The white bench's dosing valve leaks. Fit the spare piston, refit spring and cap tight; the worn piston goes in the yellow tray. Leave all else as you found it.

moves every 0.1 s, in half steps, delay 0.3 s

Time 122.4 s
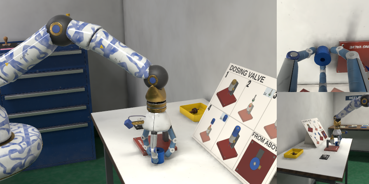C517 R508624509499600500529500596044t500471647i527516647m474515647e439526529

Rt500516493i480488490m520489490
R500498500t500525487i470482481m531482480
R500486500t500527486i467481479m533481478
R500468500500498500500
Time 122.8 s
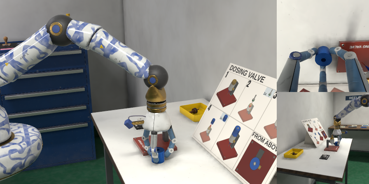C517 R508624509499600500529500596037t500475647i524514647m477513647e439526529

R500442500500484500500
R500416500500464500500
R499392502500440500500e471466495
R498384509500422500500e471468495
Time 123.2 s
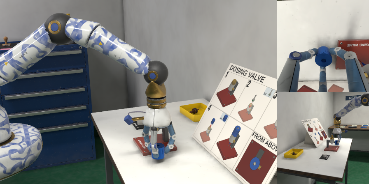C517 R508619509499600500527500596035t500477646i523514646m478513646e438525529

R500388523500412500500e474470494
R499404537502410501500
R500432558502408501500
R500460574500408500500
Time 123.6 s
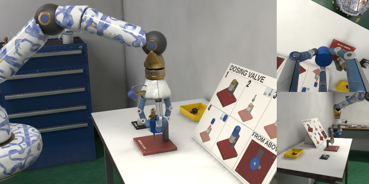C517 R508596510500600500478500597035t500477646i523514646m478513646e431517528

R498480583500410500500
R498496583500412500500
R499512568500428500500
R500522548500448500500
